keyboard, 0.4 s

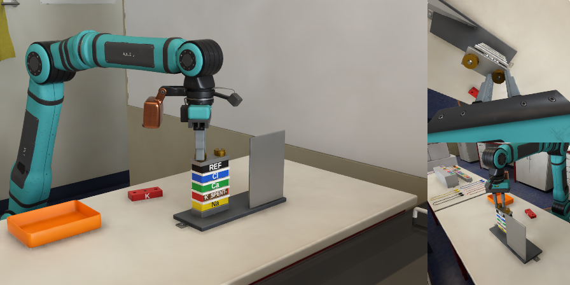R -32 352 1255, 0 100 0, -5 0 -100, 26. Camera 521, 0 25 97, 100 0 0

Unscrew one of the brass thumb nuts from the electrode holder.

> a1 q48 x26
